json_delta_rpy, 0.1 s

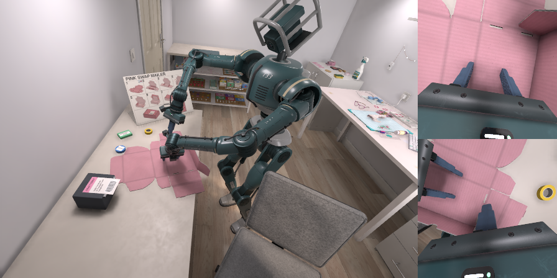R 543 -77 914, 29 15 -94, 57 -82 5, 0. L 562 43 838, 0 -48 -88, -100 1 0, 60. Base. Camera 682 791 1551, -31 -73 -61, -94 32 10

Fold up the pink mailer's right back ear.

{"right": {"position": {"x": 13.3, "y": -10.9, "z": -3.8}, "rotation": {"roll": 1.2, "pitch": -0.9, "yaw": -8.4}}, "left": {"grip": 0.55}}
